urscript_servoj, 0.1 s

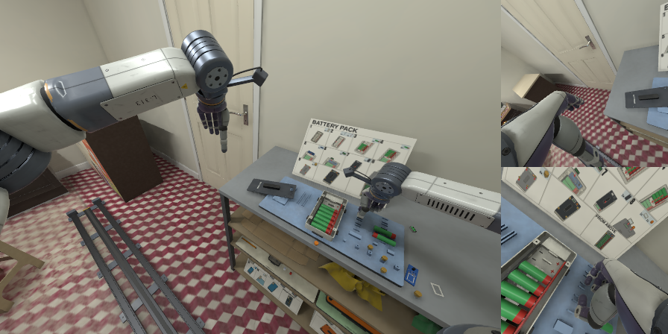R joints 44 90 -56 111 63 -73 77, 437 -507 53, -15 18 -97, 62 -75 -23, 9, tips 17 29 106, 18 64 108, 7 43 74, -10 40 66, -21 39 59. L joints 112 11 -83 82 -106 91 -110, 589 -40 341, 0 0 -100, -100 0 0, 96, tips 15 12 123, 21 -106 124, 4 -106 125, -13 -107 122, -28 -104 102. Torso joints 681. Base. Camera 136 -20 559, 79 -18 -58, -23 -97 0
servoj([0.7754, 1.5731, -0.9723, 1.9291, 1.0949, -1.2766, 1.3416]) # right
rq_move(230) # right
set_thumb([0.017, 0.029, 0.106]) # right
set_index([0.018, 0.064, 0.108]) # right
set_middle([0.007, 0.043, 0.074]) # right
set_ring([-0.010, 0.040, 0.066]) # right
set_little([-0.021, 0.039, 0.059]) # right
servoj([1.9464, 0.1889, -1.4547, 1.4264, -1.8420, 1.5937, -1.9223]) # left
rq_move(0) # left
set_thumb([0.015, 0.012, 0.123]) # left
set_index([0.021, -0.106, 0.124]) # left
set_middle([0.004, -0.106, 0.125]) # left
set_ring([-0.013, -0.107, 0.122]) # left
set_little([-0.028, -0.104, 0.102]) # left
set_torso([0.681])
set_base([0.000, 0.000, 0.0000])

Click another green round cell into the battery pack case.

servoj([0.7267, 1.7440, -1.0296, 1.9251, 1.2222, -1.1057, 1.2408]) # right
rq_move(231) # right
set_thumb([0.017, 0.030, 0.106]) # right
set_middle([0.007, 0.043, 0.073]) # right
set_ring([-0.010, 0.040, 0.065]) # right
set_little([-0.021, 0.039, 0.060]) # right
servoj([1.9460, 0.1878, -1.4555, 1.4242, -1.8424, 1.5934, -1.9236]) # left
